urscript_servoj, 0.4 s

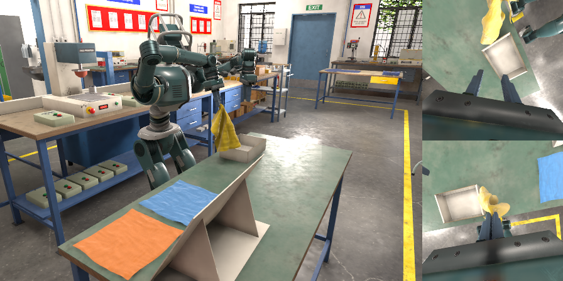R joints 134 33 -113 115 -71 75 -105, 417 -102 316, 28 0 -96, 0 -100 0, 2. L joints 110 7 -90 63 107 -101 -77, 513 12 338, -1 0 -100, -71 71 0, 40. Torso joints 401. Base. Camera 1122 -1309 621, -50 80 -33, 85 53 1
servoj([2.3385, 0.5686, -1.9639, 2.0064, -1.2405, 1.3043, -1.8257]) # right
rq_move(251) # right
servoj([1.9173, 0.1288, -1.5629, 1.1058, 1.8644, -1.7703, -1.3450]) # left
rq_move(161) # left
set_torso([0.401])
set_base([0.000, 0.000, 0.0000])

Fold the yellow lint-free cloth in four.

rq_move(248) # right
set_base([0.000, -0.050, 0.0001])
